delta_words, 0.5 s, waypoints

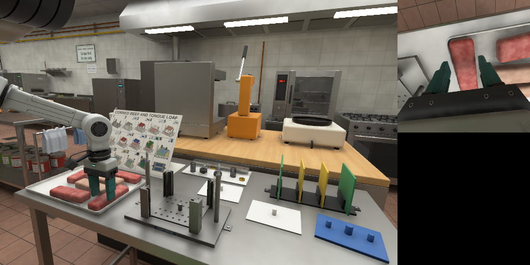R -306 353 612, 1 100 0, -93 0 37, 56. Base. Camera 400, 1 22 98, 100 -3 0

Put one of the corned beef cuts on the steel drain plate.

R down 18 near 2 close 39 B500500500
